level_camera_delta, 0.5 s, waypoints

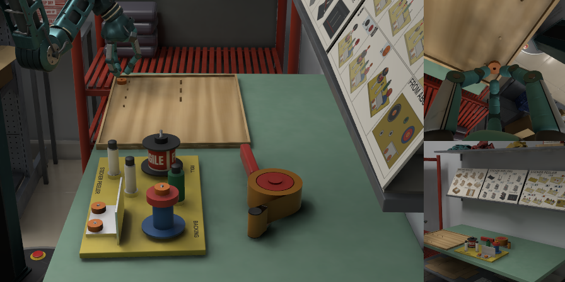R -256 638 1758, 0 100 0, -100 0 -4, 20, tips 0 -17 153, 16 9 152, -16 9 153. Base. Camera 688, 0 44 90, 100 -1 0

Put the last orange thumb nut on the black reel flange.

R500500500500500500482t500503500i498499500m504498500 B500500500
